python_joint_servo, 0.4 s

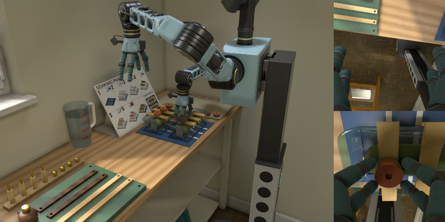R joints 60 34 -85 117 -118 90 -3, 351 -65 104, 0 0 -100, -9 -100 0, 33, tips 19 -25 131, 19 24 130, -19 24 130, -19 -25 131. L joints -4 125 26 104 129 -99 117, 385 341 465, 0 0 -100, 0 -100 0, 112, tips 19 66 131, 19 -66 131, -19 -66 131, -19 66 131. Torso joints 829. Base. Camera -217 1338 824, 39 -83 -41, -91 -42 -2
right.servo_j([1.048, 0.585, -1.492, 2.042, -2.059, 1.575, -0.045])
right.gripper.move(0.033)
right.move_thumb(0.019, -0.025, 0.131)
right.move_index(0.019, 0.024, 0.130)
right.move_middle(-0.019, 0.024, 0.130)
right.move_ring(-0.019, -0.025, 0.131)
left.servo_j([-0.065, 2.177, 0.458, 1.816, 2.257, -1.727, 2.038])
left.gripper.move(0.112)
left.move_thumb(0.019, 0.066, 0.131)
left.move_index(0.019, -0.066, 0.131)
left.move_middle(-0.019, -0.066, 0.131)
left.move_ring(-0.019, 0.066, 0.131)
torso.move(0.829)
base.move(0.000, 0.000, 0.000)

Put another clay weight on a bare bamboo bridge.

right.servo_j([1.081, 0.628, -1.453, 2.106, -2.004, 1.617, -0.039])
right.gripper.move(0.036)
right.move_thumb(0.018, -0.026, 0.131)
right.move_index(0.019, 0.026, 0.131)
right.move_middle(-0.019, 0.026, 0.131)
right.move_ring(-0.019, -0.026, 0.131)
